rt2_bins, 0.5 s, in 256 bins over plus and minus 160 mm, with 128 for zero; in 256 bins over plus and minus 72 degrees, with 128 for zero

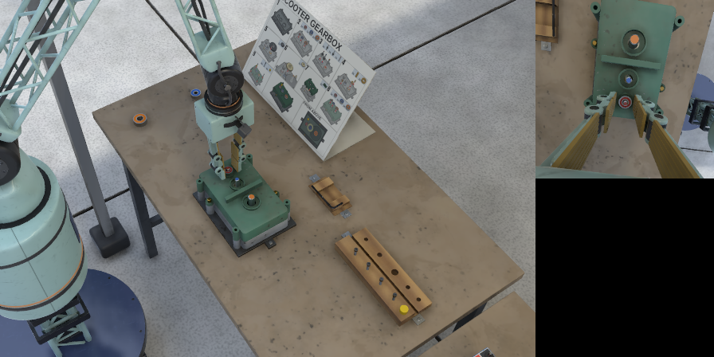R 541 -150 115, 0 0 -100, -100 0 0, 36. Camera 6 -1146 1547, 33 50 -80, 84 -55 0

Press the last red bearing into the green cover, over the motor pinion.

0 128 128 151 128 128 128 203
